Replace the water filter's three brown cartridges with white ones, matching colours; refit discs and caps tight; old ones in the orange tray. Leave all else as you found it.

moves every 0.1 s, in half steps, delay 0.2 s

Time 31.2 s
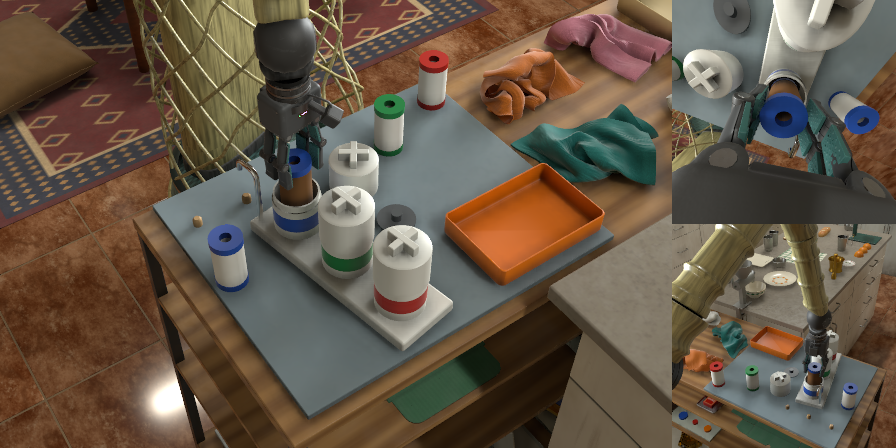C547 R478741501500600500428500430051e468572543

R544486503
R573496510
R595500514
R607504516498500500500
R609506515
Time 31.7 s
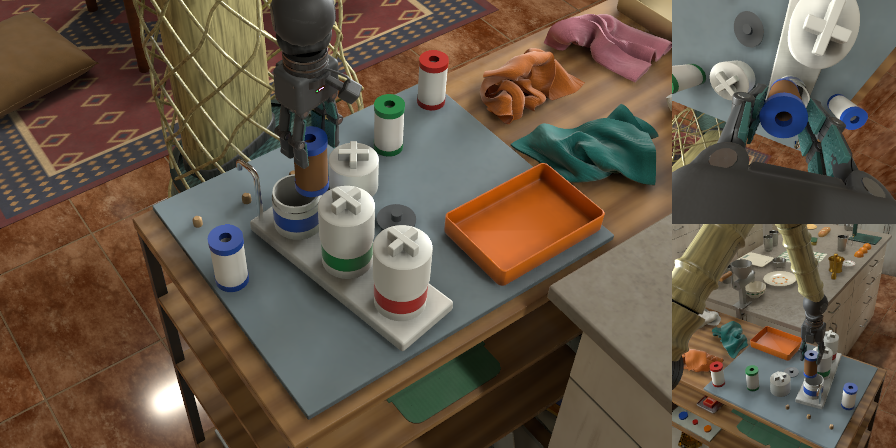C547 R487733502500600501429500430051e474566550

R609508515
R609510513
R609510513
R611508515
R609508515
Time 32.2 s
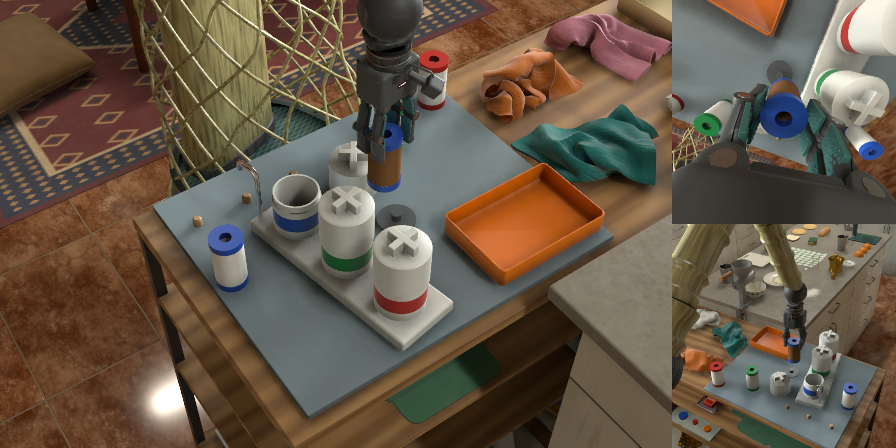C547 R516735505500600500429500430051e494572559

R609510515e569538538
R607512512e565542537
R609512513e559544535
R609514515e556546532
R607514514e552548528
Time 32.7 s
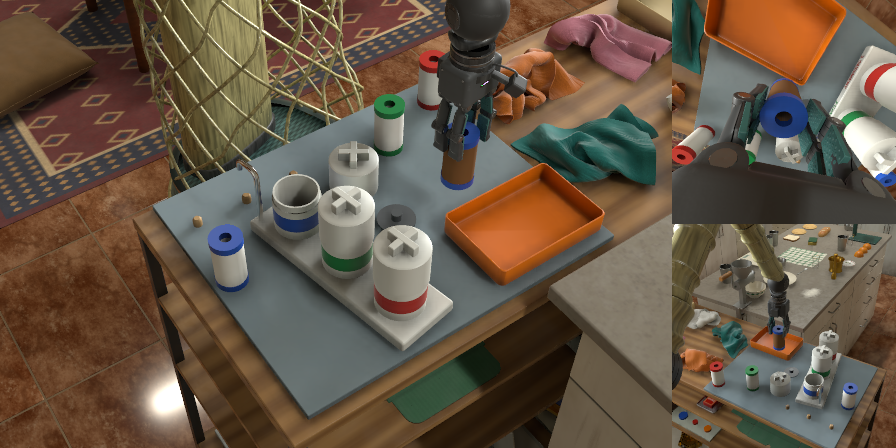C547 R546738509500600500429500430051e512582569

R599516512
R586516509
R558516507
R532516504
R512514501
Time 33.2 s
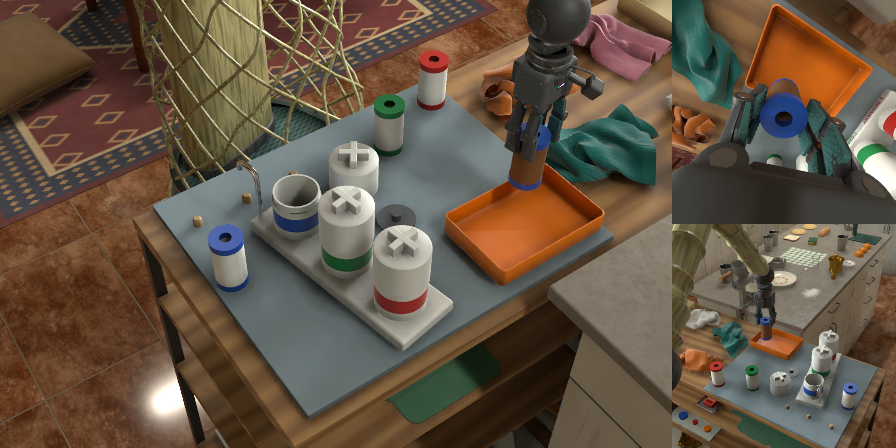C547 R575743513500600500429500430051e527597577

R502512500500500500500
hold
hold
hold
hold
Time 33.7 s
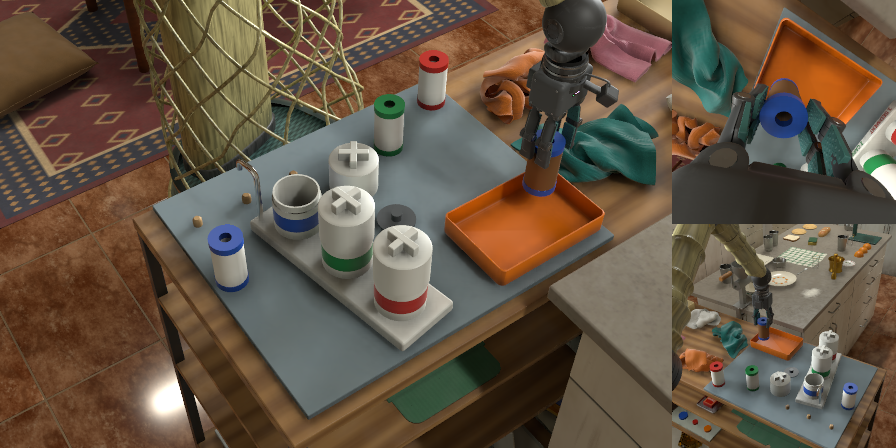C547 R578746513500600500429500430051e528600577

R498512502
R498528502
R500544500
R500548500
R498540500
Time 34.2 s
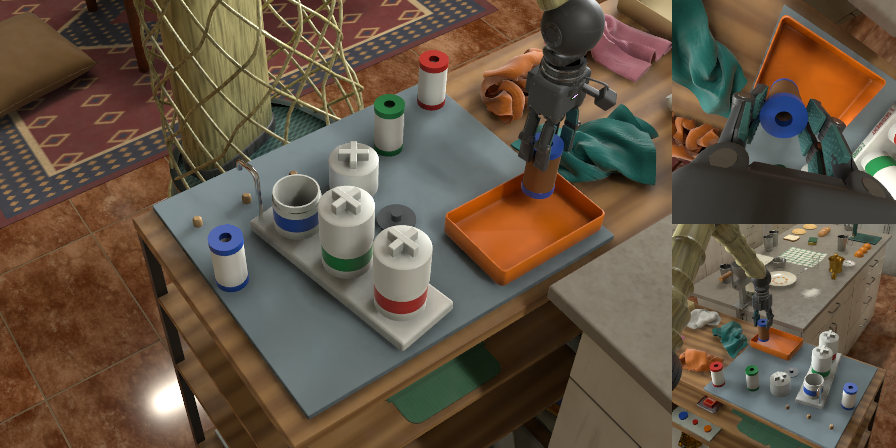C547 R578749513500600500429500430051e528602576

R498526502
R500510502
hold
hold
R500500500
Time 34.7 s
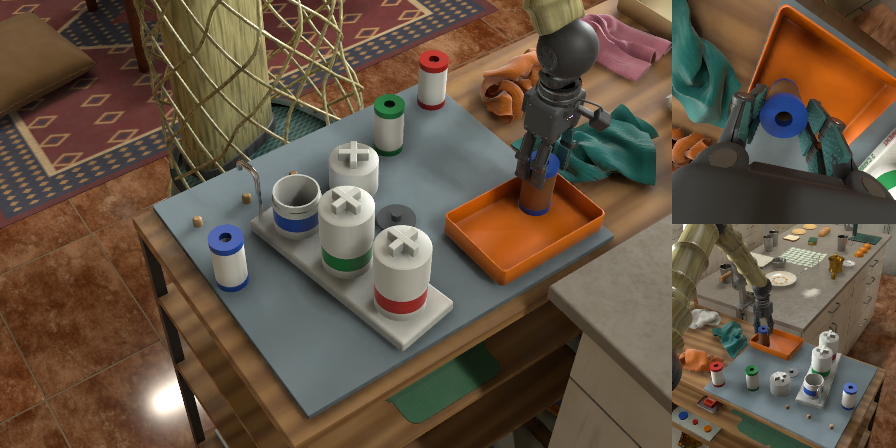C547 R578758513500600500429500430051e530608574

R500500500500500500515
hold
hold
hold
R500498500
R500482500
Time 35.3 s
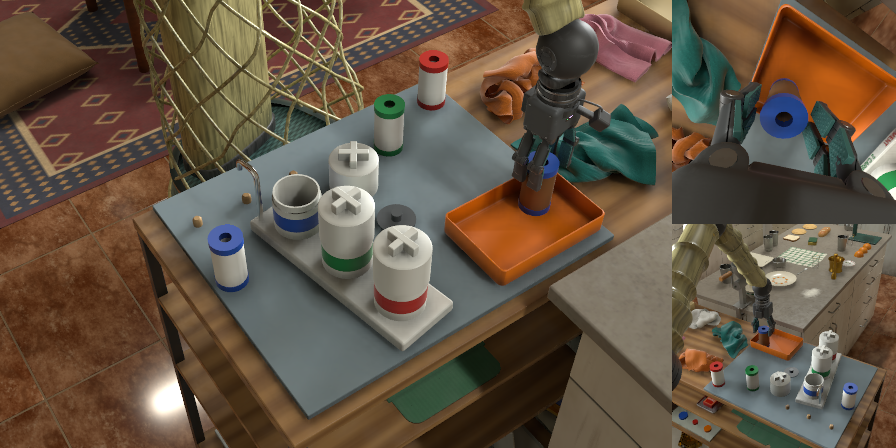C547 R578758513500600500429500430066e530609574

R500466502
R496462502
R484470505
R461480507
R437484509500500500504
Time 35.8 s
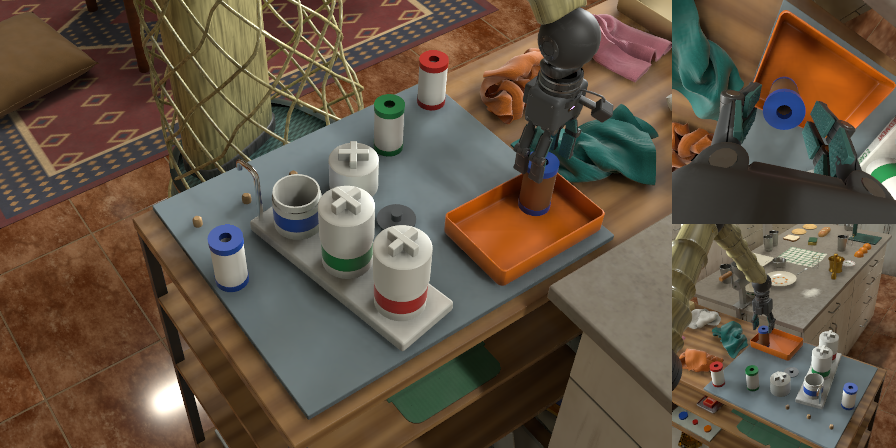C547 R577753513500600500429500430066e529604575

R411488513
R397488514
R393490514e457450481
R393492512502500502504
R393494508
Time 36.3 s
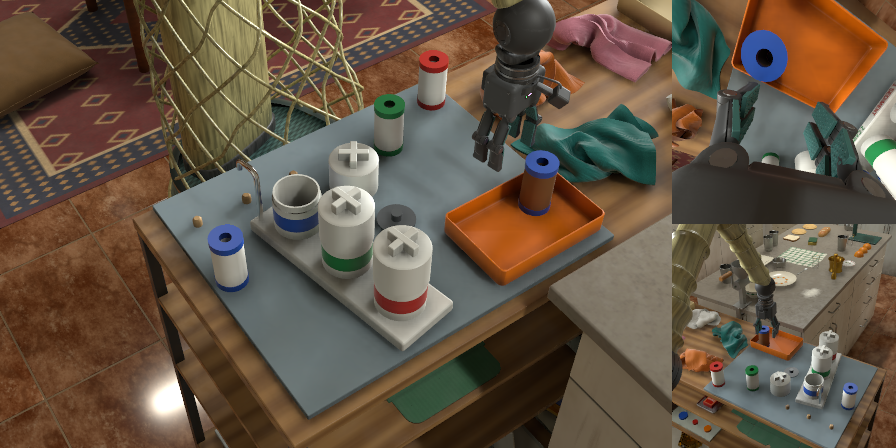C547 R556748516500600500429500430070e518589571

R392494502
R390494497500500500500
R392496494500500500503
R395496486
R395496478
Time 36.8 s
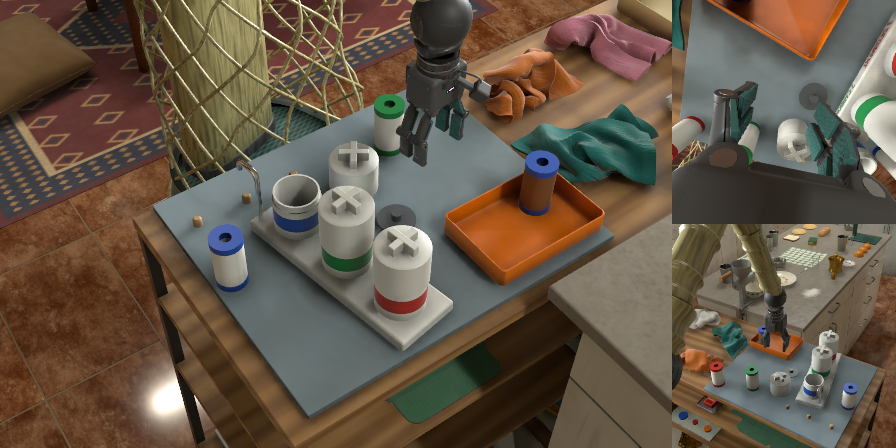C547 R529747517500600500429500430074e506581563

R398494472
R398496466
R399496458
R403496452500500502503
R408496449
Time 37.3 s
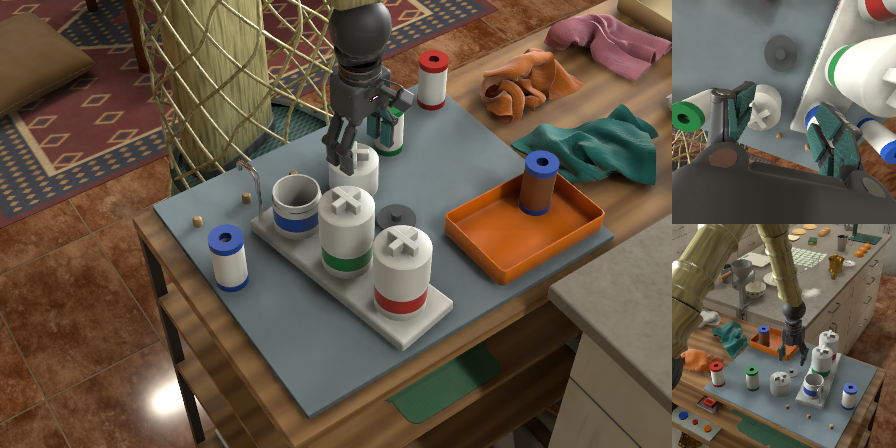C547 R501746510500600500429500430077e486576550

R412496443500500500500
R413496439
R413498437e440510469
R417500433e444514472
R423500434
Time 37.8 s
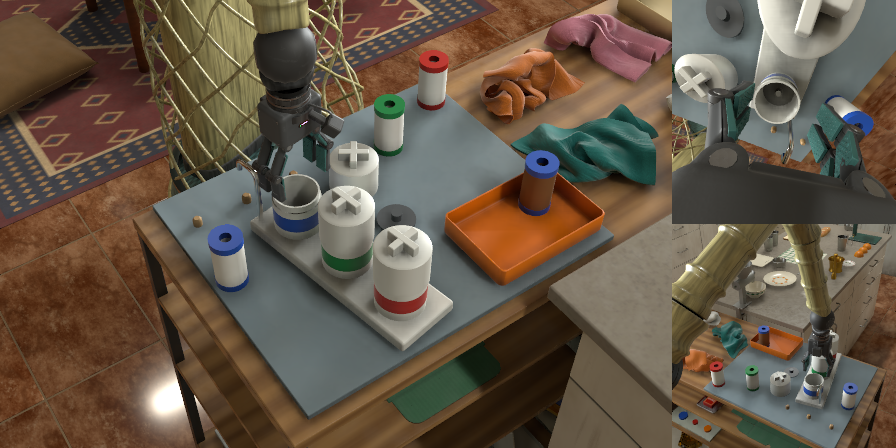C547 R476745495500600500429500430080e465576539

R429502438
R438504445
R459510463
R479512480
R492510495
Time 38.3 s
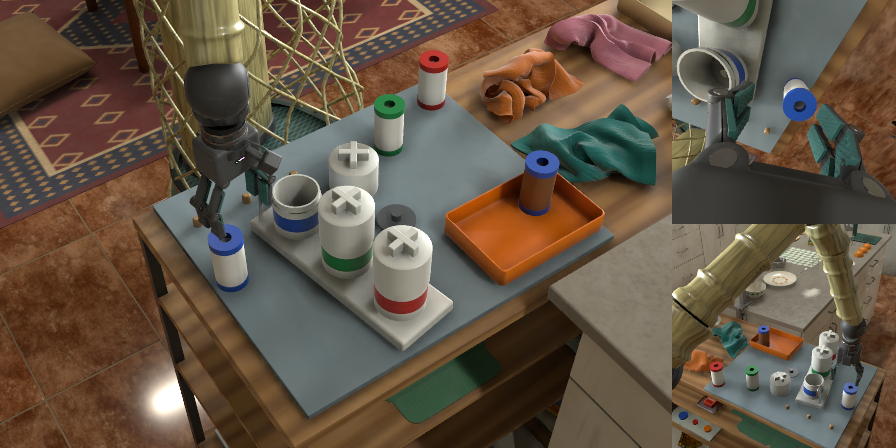C547 R454746477500600500429500430080e448582530

R500508502
R500504502
hold
hold
hold
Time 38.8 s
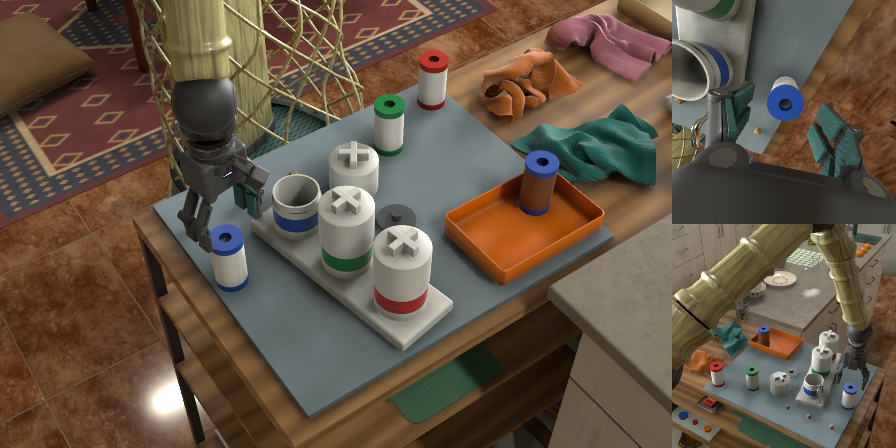C547 R452749475500600500429500430080e447584529

R502498502
hold
R502498502
hold
R502498502
hold
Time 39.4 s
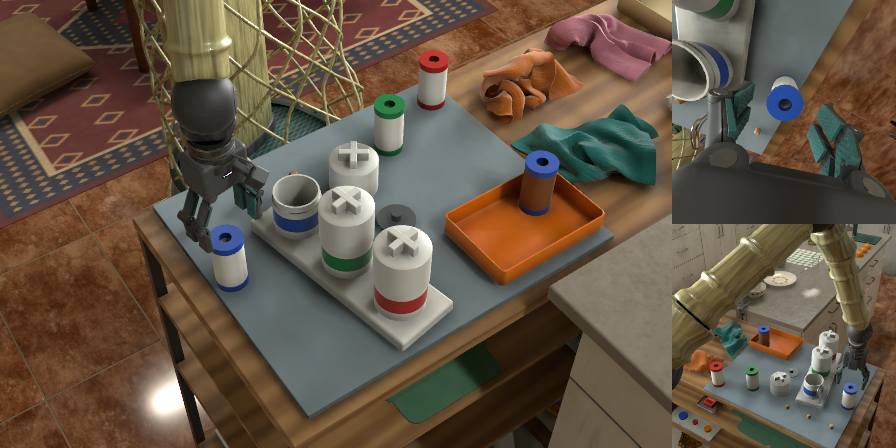C547 R452749475500600500429500430080e448584529

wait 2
R500512500500500500494
R500524500500500500490
R498536500
R498542500
R498536502
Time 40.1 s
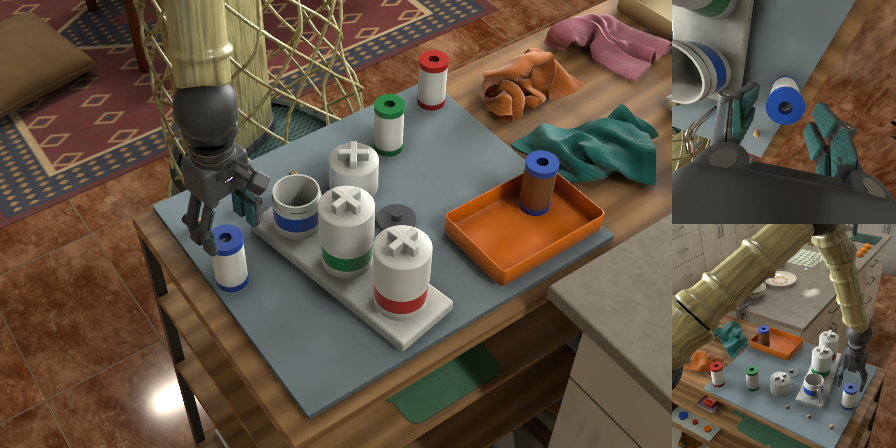C547 R452752475500600500429500430070e448586528

R500522502
hold
hold
R500498502500500500474
hold
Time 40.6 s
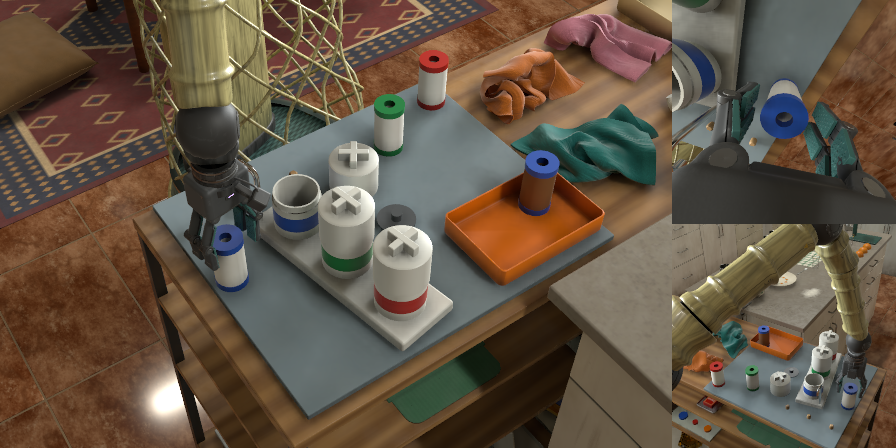C547 R452759475500600500429500430070e448592525

hold
R502498500
hold
hold
R500498502500500500492
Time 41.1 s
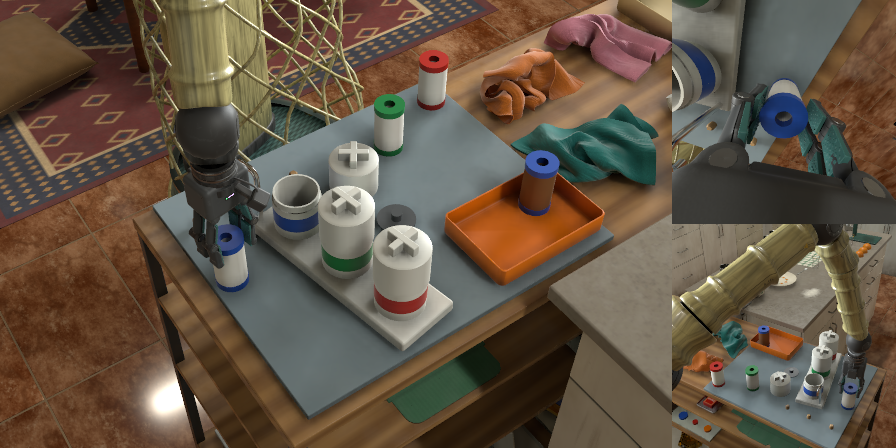C547 R452759475500600500429500430051e448592525

hold
hold
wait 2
R500480502
R502460502
R506436506
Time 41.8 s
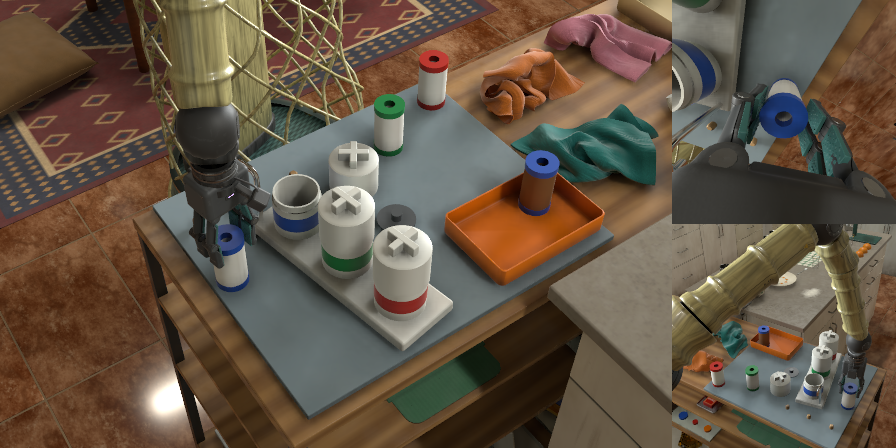C547 R452759475500600500429500430051e448592525

R511418513
R522416522
R535426535
R550442548
R562454559
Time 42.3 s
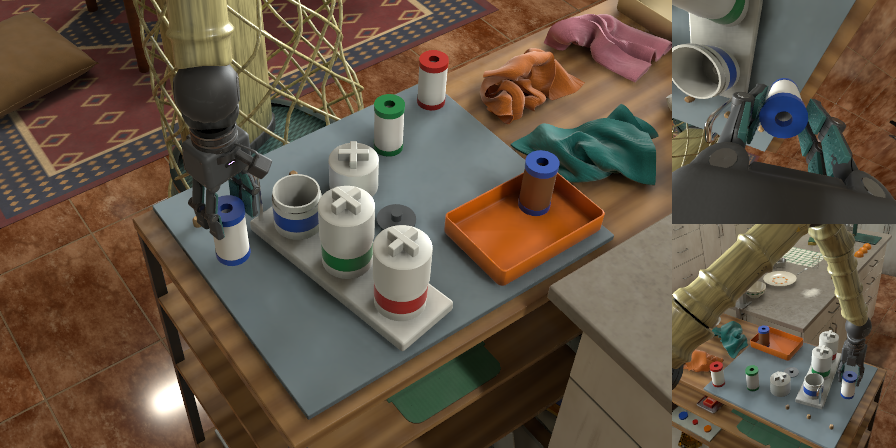C547 R455741478500600500429500430051e450575535

R569468568
R571476572500500500500
R561486563e553478538
R550496550
R532506531
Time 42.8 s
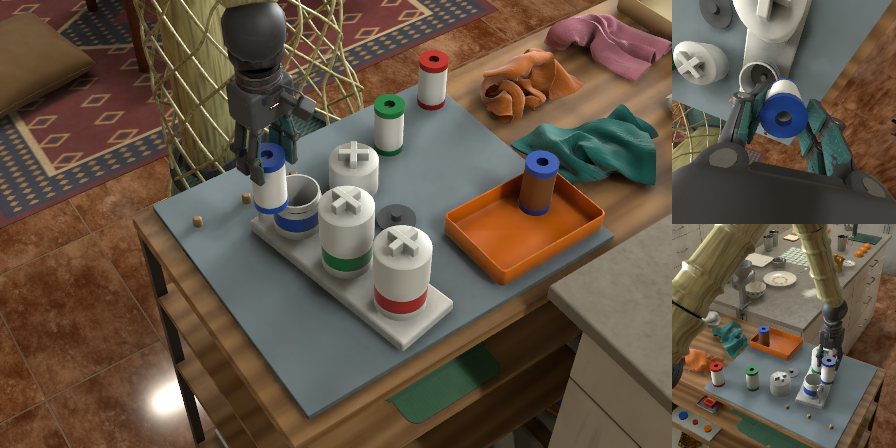C547 R470731493500600500429500430051e461566545

R515512513
R504512504
R500510502
hold
hold
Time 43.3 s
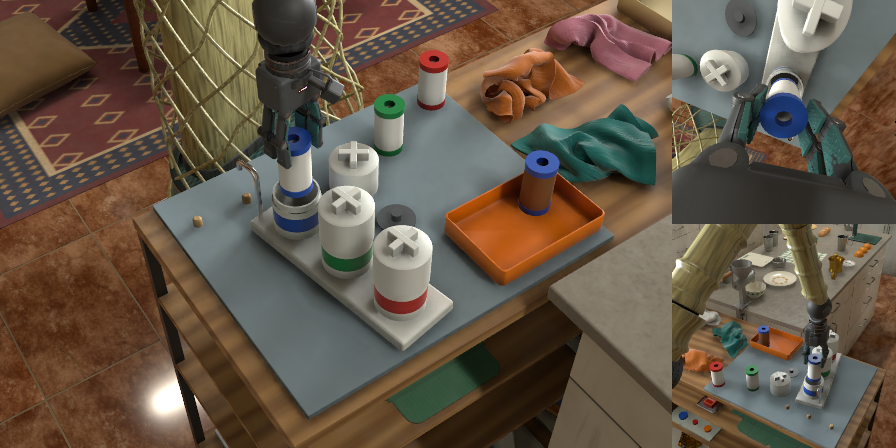C547 R478733501500600500429500430051e467566548

hold
R500500500
hold
hold
hold
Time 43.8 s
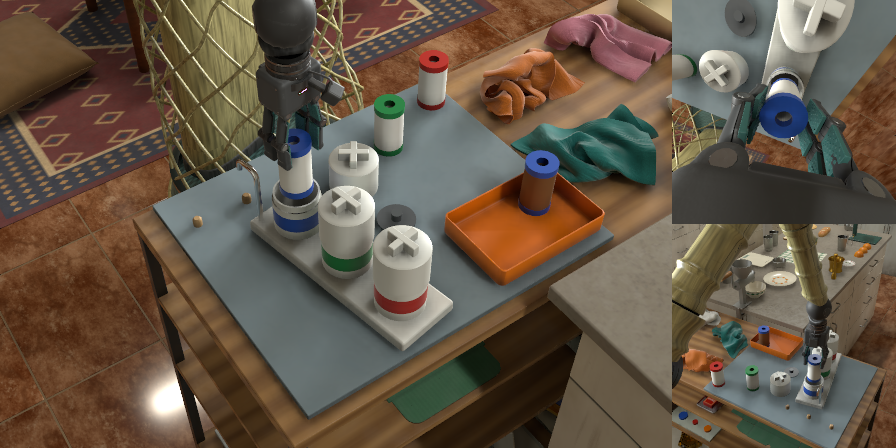C547 R478734501500600500429500430051e467566548

R498500500
hold
hold
hold
hold
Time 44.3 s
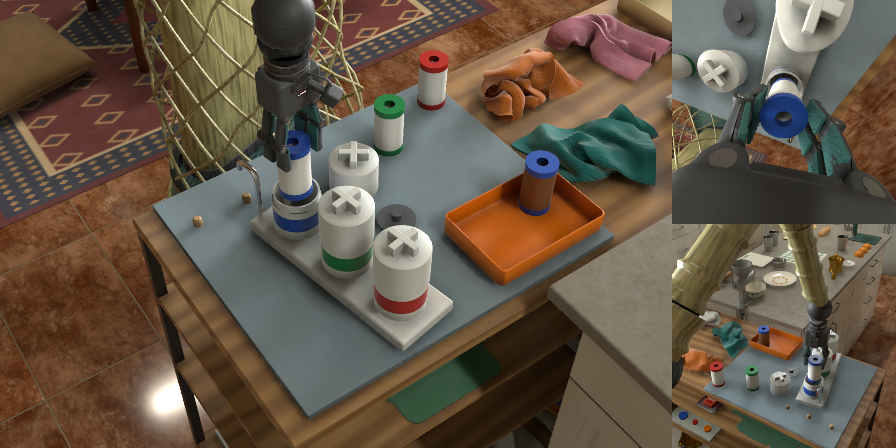C547 R478734500500600500429500430051e467566547

R502512504
R502530504
R500548504
R500556502
R500554502
R500546502
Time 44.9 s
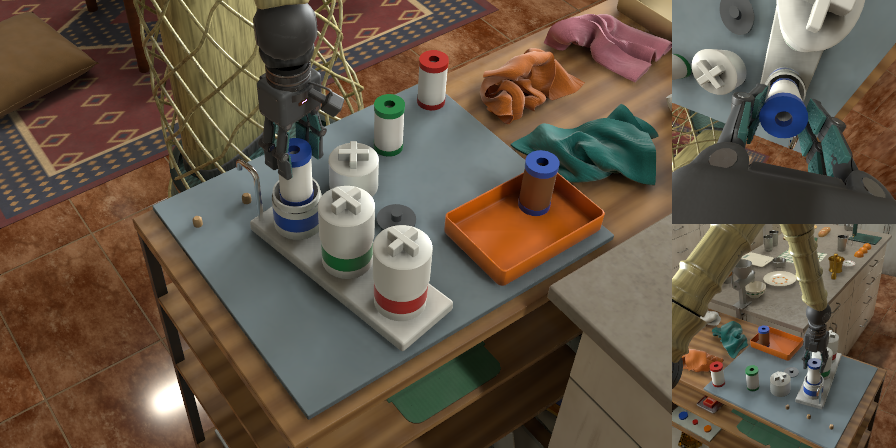C547 R478742501500600500429500430051e469574542

R500534502
R500522502
R500516500
R500514502
R500508502
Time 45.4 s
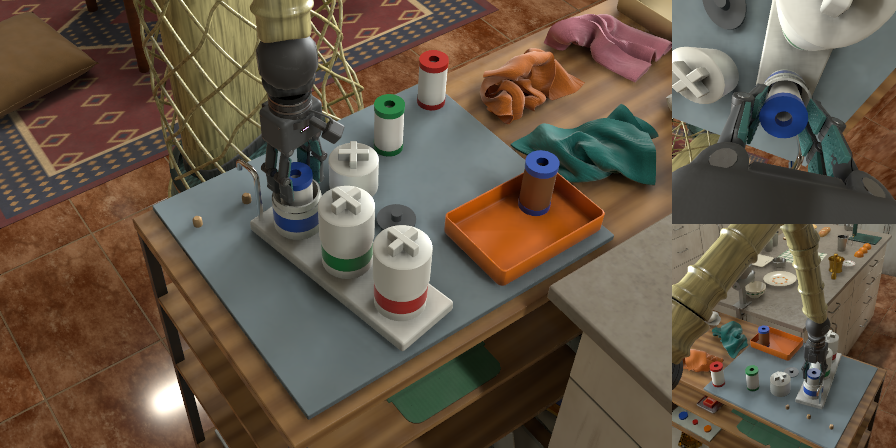C547 R478752501500600500429500430051e469581538

R502502502
hold
hold
R502502502500500500514
hold
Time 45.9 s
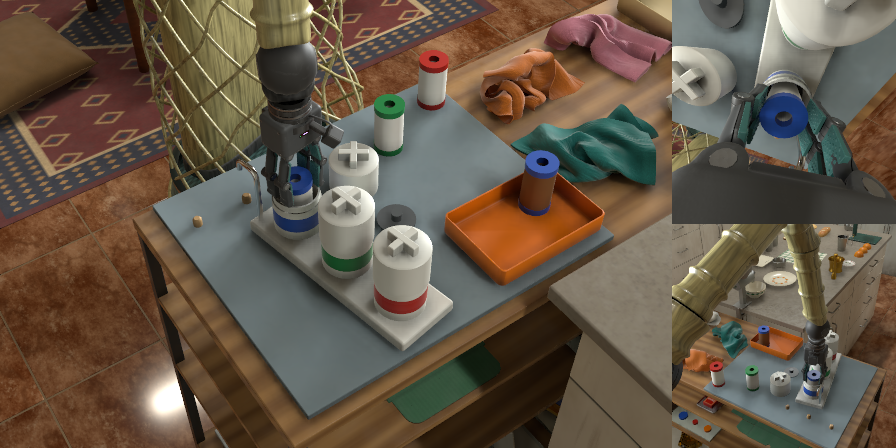C547 R478754501500600500429500430051e469582537

hold
hold
hold
hold
hold
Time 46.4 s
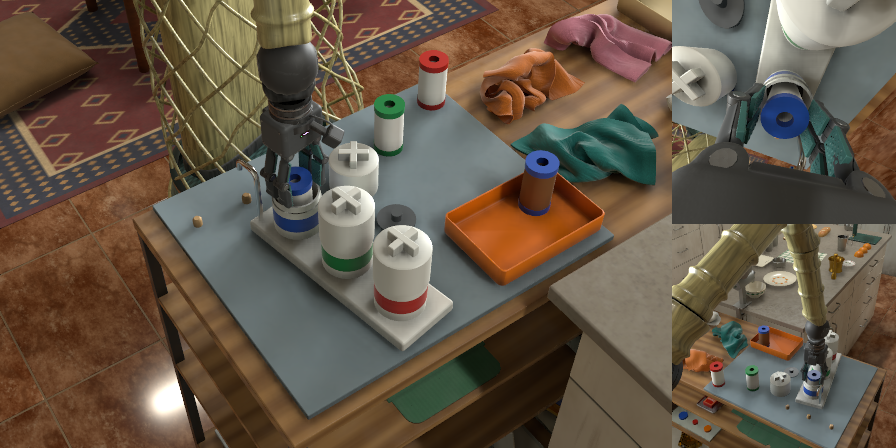C547 R478754501500600500429500430066e470582537

hold
R500488502
R500472500
R502462502
R506464506
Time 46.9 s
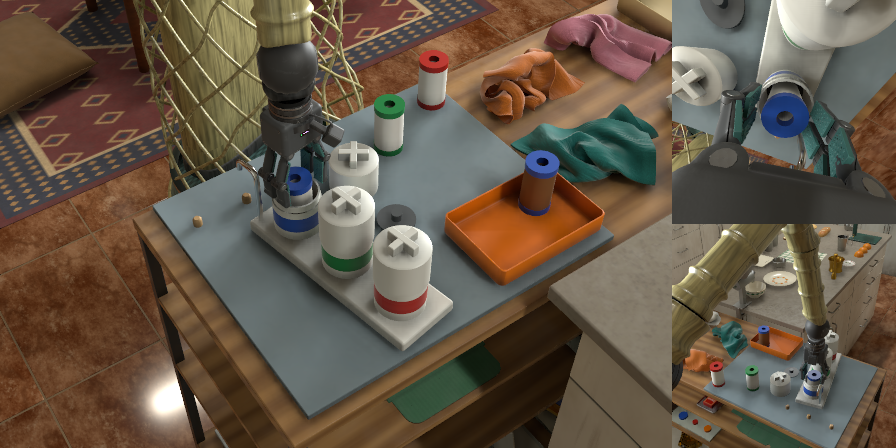C547 R478753501500600500429500430066e469581537

R521474514500500500496
R544484524
R568494531500500502492
R589500537
R602506528500500500495
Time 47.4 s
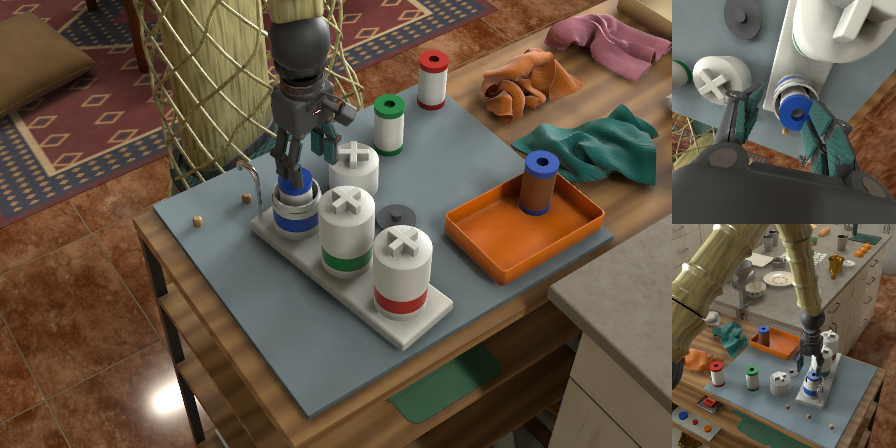C547 R484746505500600500429500430059e472575543

R606512510
R595526491
R582542482
R562556481
R541566485
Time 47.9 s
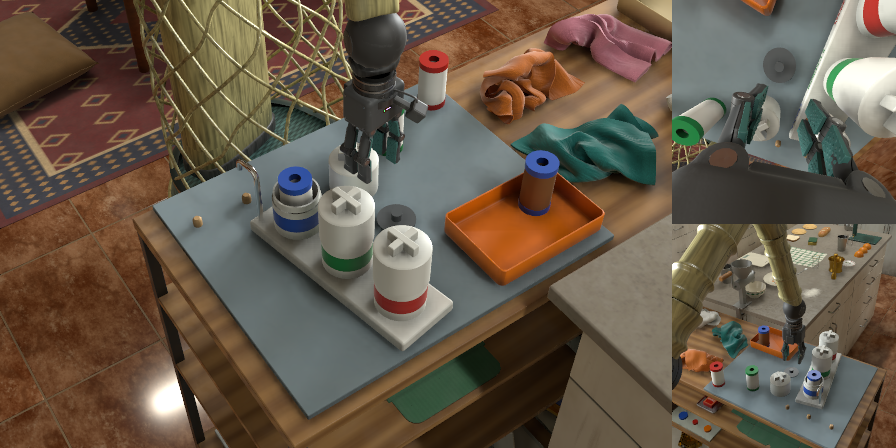C547 R510750508499600500429499430052e492580551

R521562492e523560484
R506546496
R500528500
R500516502
R500508500
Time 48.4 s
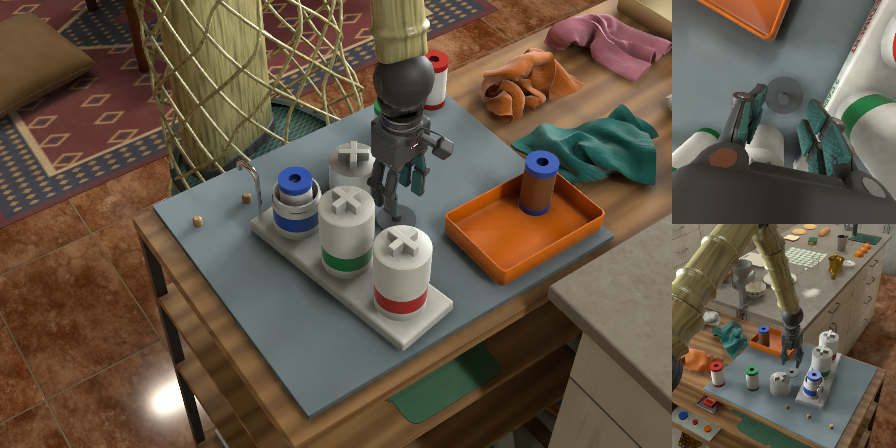C547 R519765505500600500429500430052e501596548

hold
R500500500
hold
hold
R500510500500500500488
R502522500500500500480
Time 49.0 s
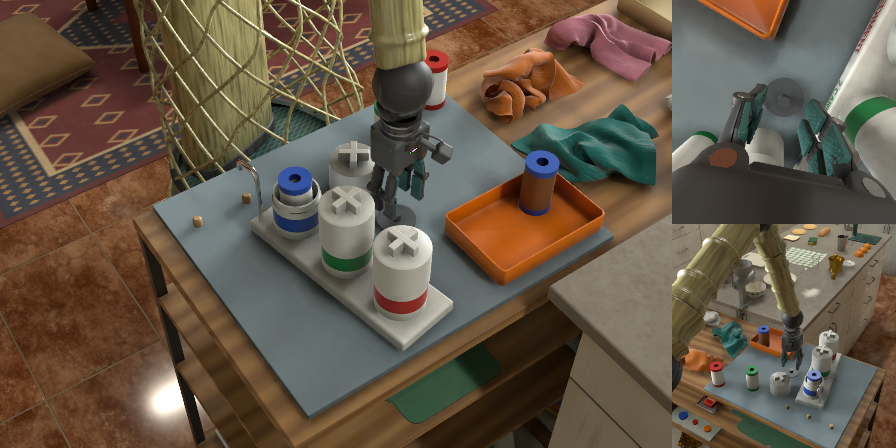C547 R519767505500600500429500430052e501598547

R502534500
R500538500
R500530500
R500520500
hold
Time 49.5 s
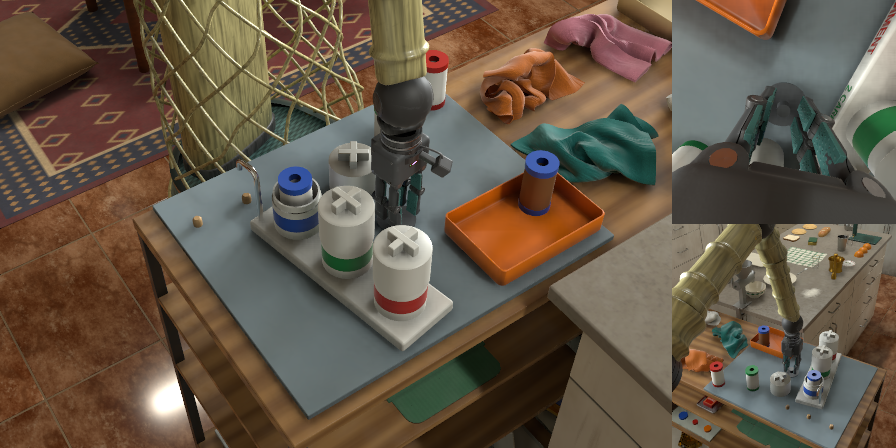C547 R519775505500600500429500430032e502605545

R500502502
R500500502500500500475
hold
hold
R500498500
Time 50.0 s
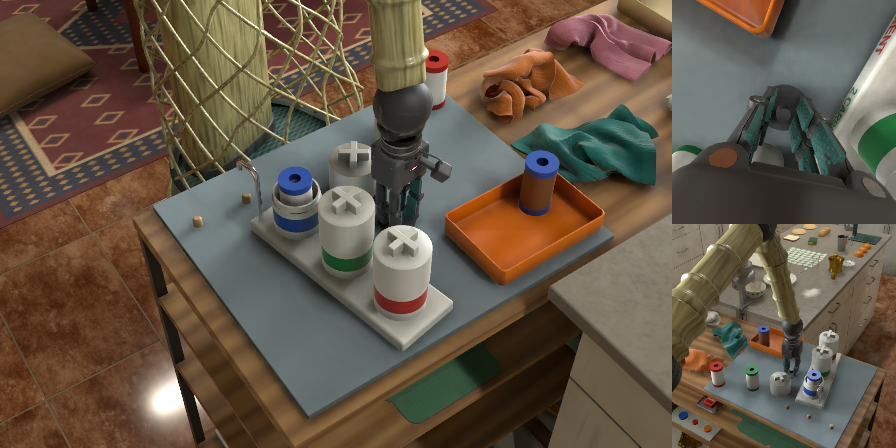C547 R519776505500600500429500430020e502606544

hold
hold
hold
R500482502
R498460502
R492430503
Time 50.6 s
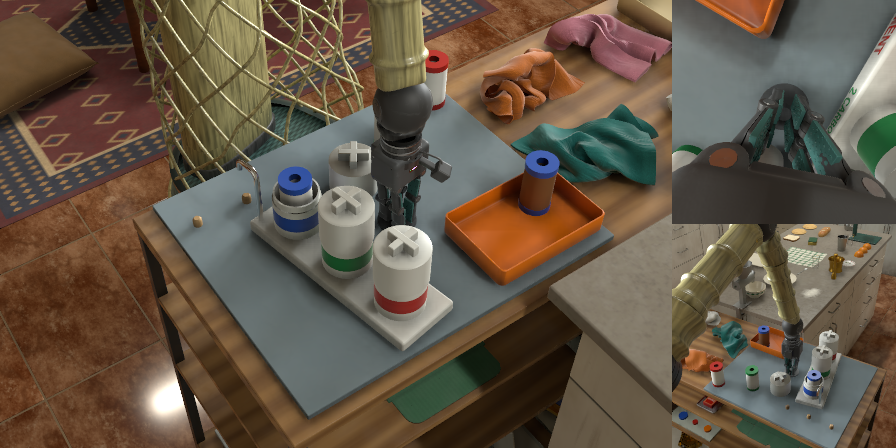C547 R519776505500600500429500430013e502606544

R481412509
R465406513
R446412518
R428424518
R415438513
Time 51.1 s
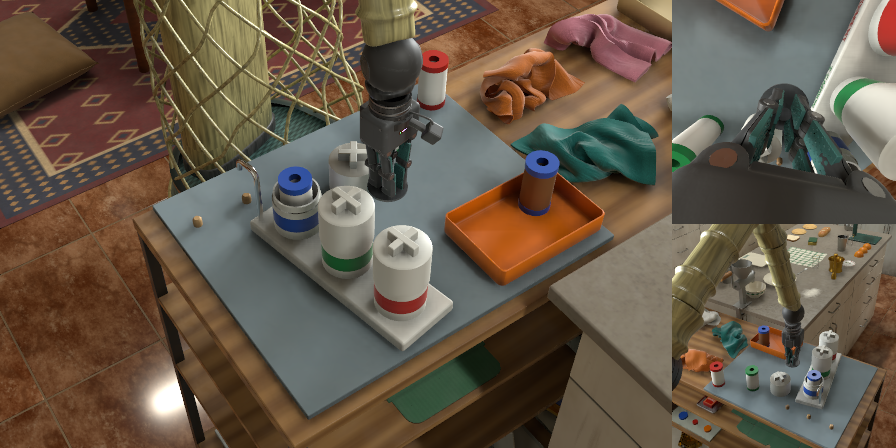C547 R513755507500600500429500430013e496589549

R404452500
R401464484
R408476471
R420486466
R444500470
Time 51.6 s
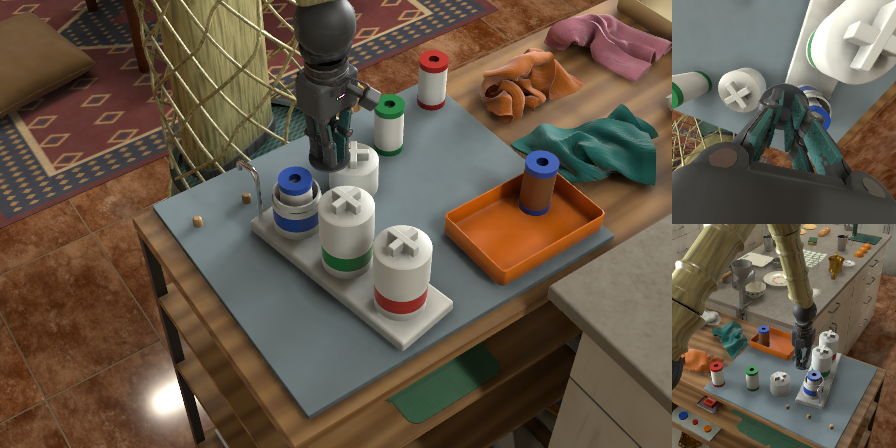C547 R489741507500600500429500430013e478572548

R468514479
R487522491
R496524500
R500522502
R500518502
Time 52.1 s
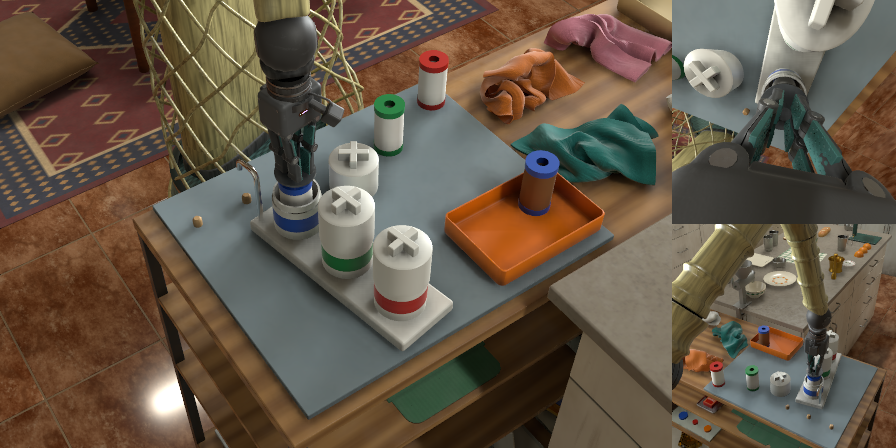C547 R478744501500600500429500430013e468573542

hold
hold
hold
R502502500500500500519
hold
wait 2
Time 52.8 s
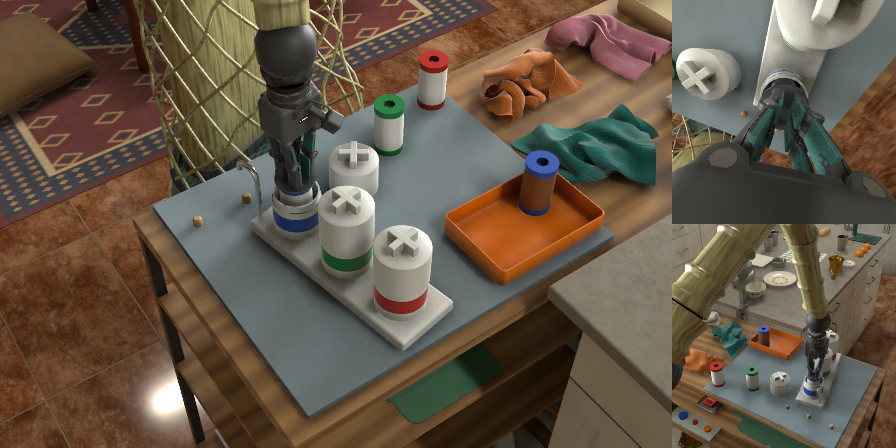C547 R478747501500600500429500430013e468576540

hold
hold
R500500502
hold
R500492502
R500478502
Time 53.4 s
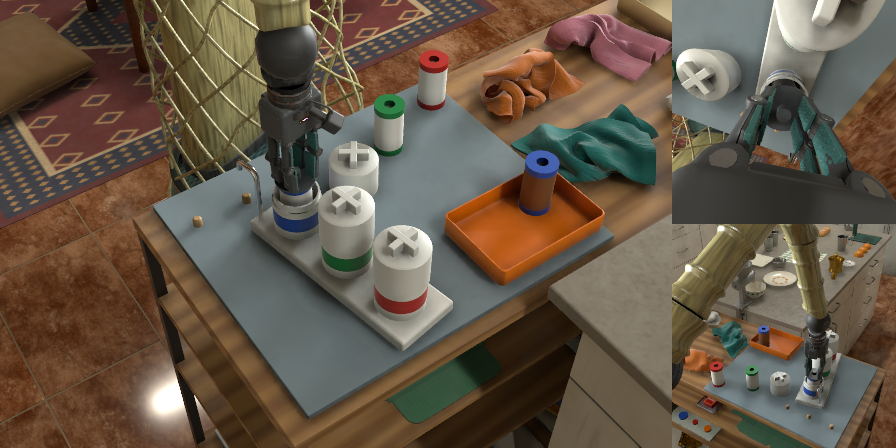C547 R478747501500600500429500430032e468576540

R506472506500500500507
R515476519
R531486539500500500524
R552496556
R563504571500500500519
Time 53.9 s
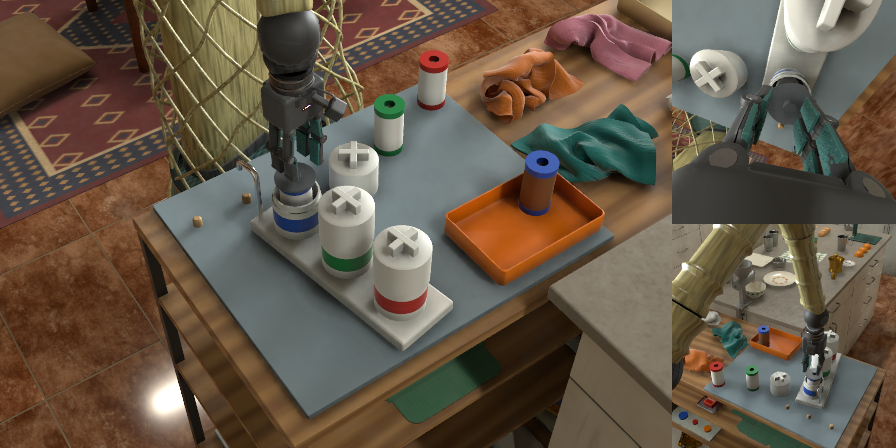C547 R480742503500600500429500430043e468572543

R570512582
R564518579
R555526565
R539530545
R520530524
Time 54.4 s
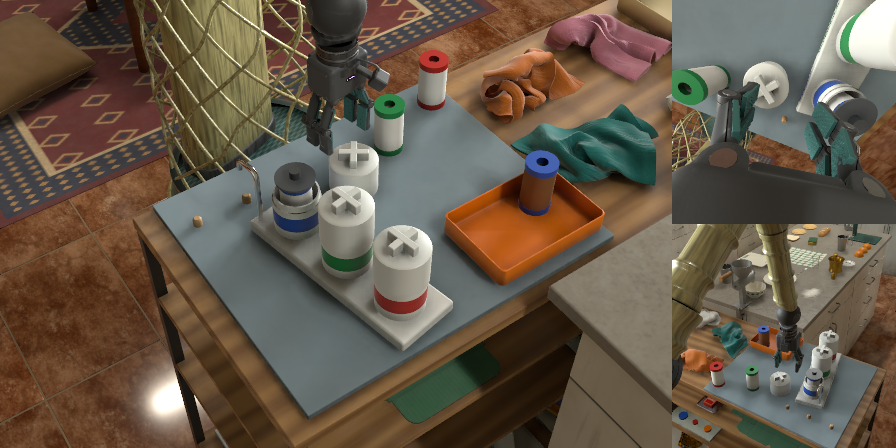C547 R497745523500600500429500430070e483571552

R507524509
R502516502
R500508500
R500502500
hold
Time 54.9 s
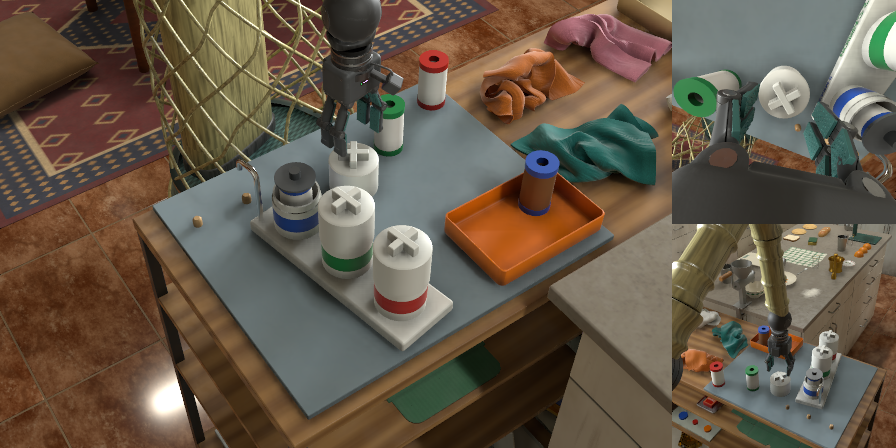C547 R501751527500600500429500430070e489576552

hold
R502512500500502500494
R502524498500502500490
R502536498
R502542498
R502534498500502500500
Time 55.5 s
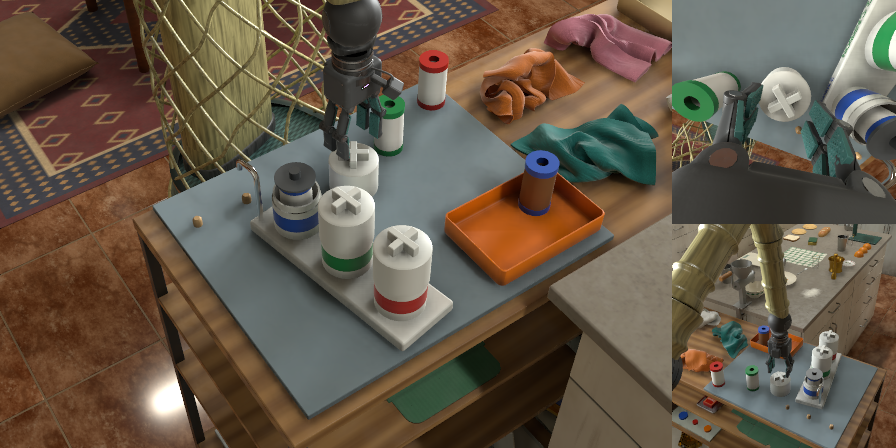C547 R501754527500600500428500430060e490579550

R500522500
hold
R500502504
hold
R500500500500500500473
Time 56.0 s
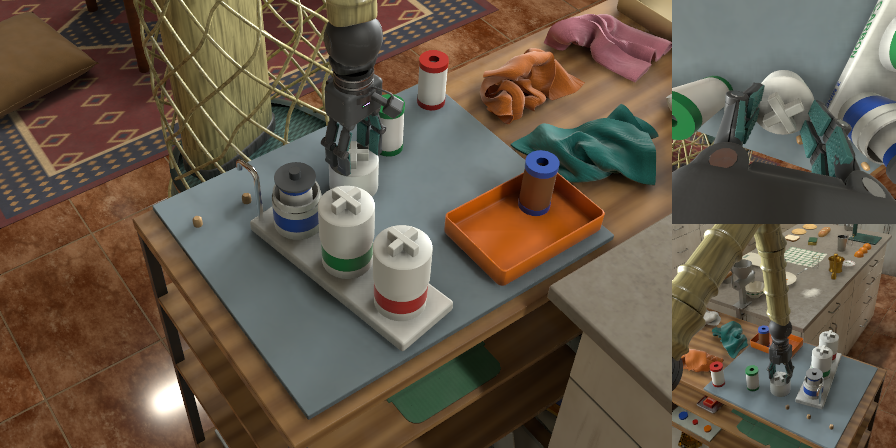C547 R501762526500600500428500431060e491586547

R500500500
hold
hold
hold
hold
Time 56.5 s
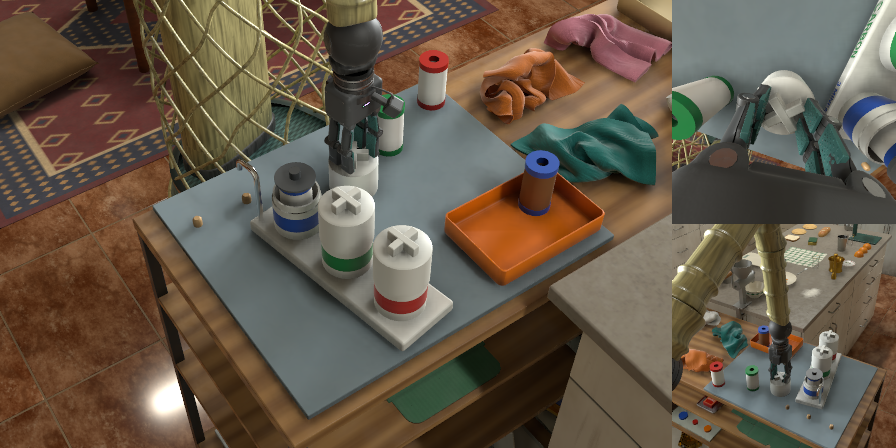C547 R501762527500600500428500431044e491586547

R500482500500490500500
R500460500500476500500
R498436500500448500500
R496418498500420500500e466430527
R491408489500402500500e448422524
R483408483500396500500e430426517
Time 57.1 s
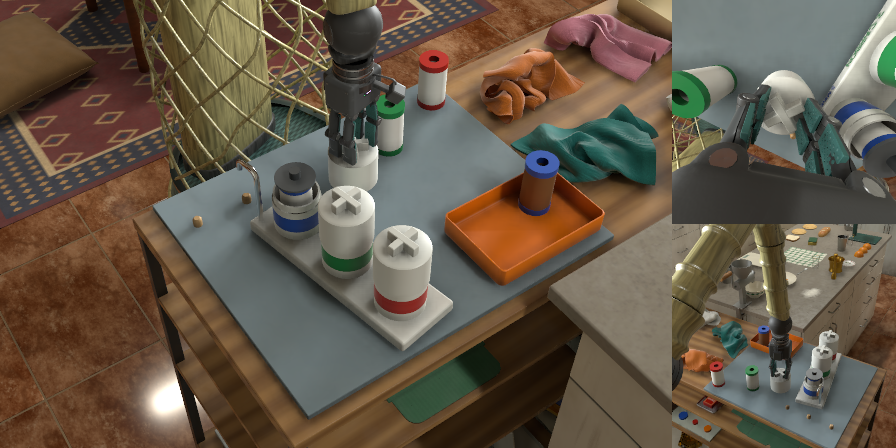C547 R501752526500600500450500413044e486575551

R474412472500394500500
R467420463502396500500
R456434450502396500500
R448452442500398500500
R445466437500398500500
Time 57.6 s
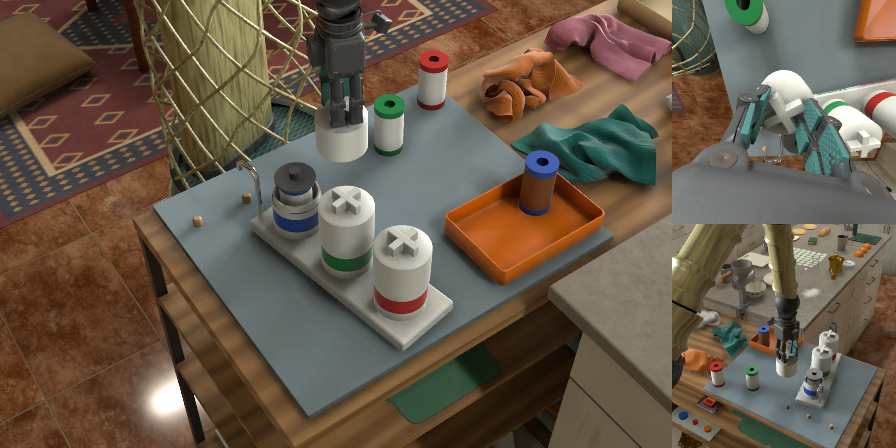C547 R496730520500600500535500406044e467560552

R443474435500400500500
R450488446500416500500e386524465
R463500459498434500500
R482510476498456500500
R495514492500474500500
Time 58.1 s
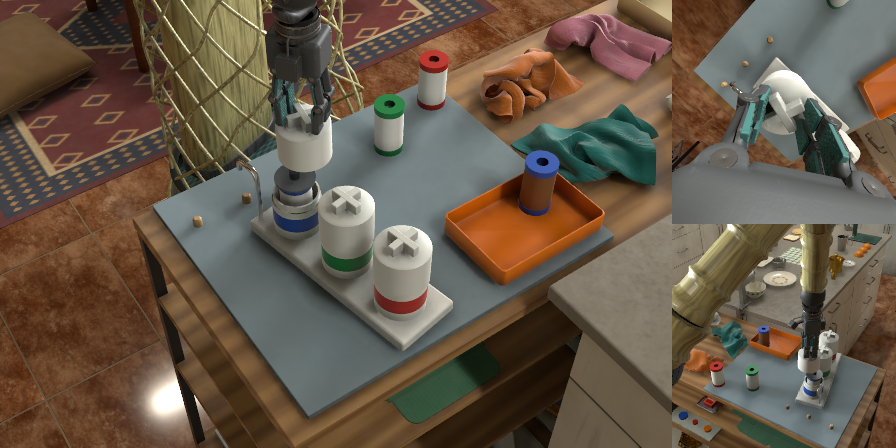C547 R481722504500600501596500471044e430562542

R500514500500488500500
R500512502
hold
R500500502
hold
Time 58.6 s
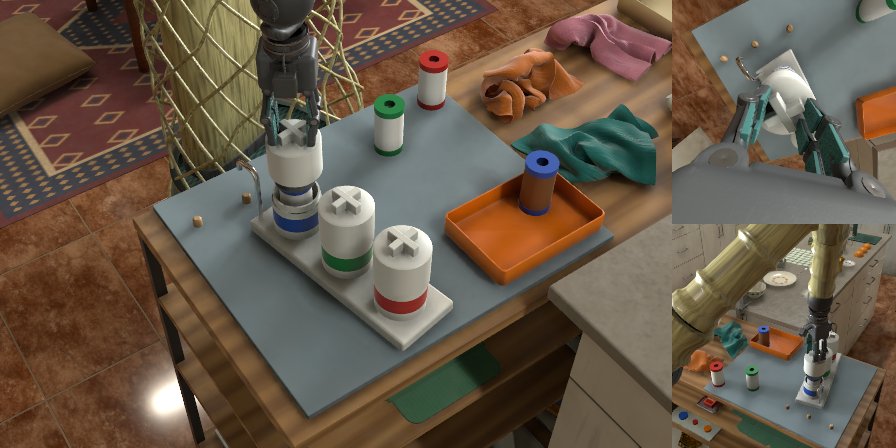C547 R478726501500600500600500494044e424567538

hold
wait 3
R502498502
hold
hold
hold
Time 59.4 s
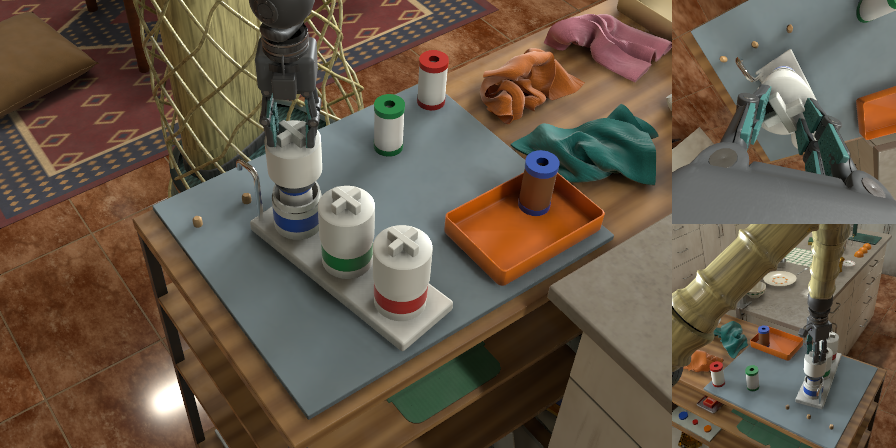C547 R478726501500600500600500494044e424567538

R500512502
R500528502
R500542500
R500546500
R500538502
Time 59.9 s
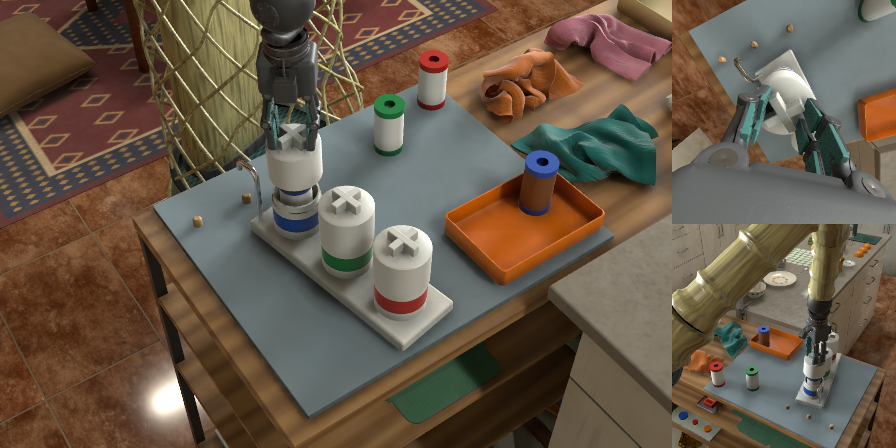C547 R478728501500600500600500494044e426568536

R500526502
R500520502
R502516502
R502510502
R502504500500506500500
